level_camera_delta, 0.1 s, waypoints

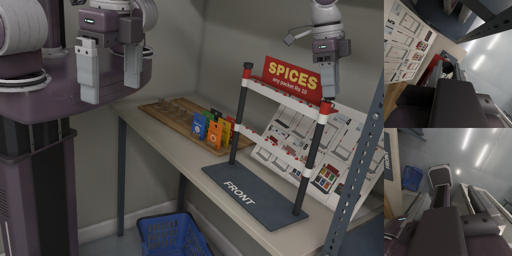R -113 182 540, 1 100 0, -47 1 -88, 94. L 357 221 786, 25 95 -18, -57 -1 -82, 29. Base. Camera 601, 4 41 91, 99 -10 0

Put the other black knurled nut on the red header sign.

R501500501500500501500 L501501501501499499512 B500500500
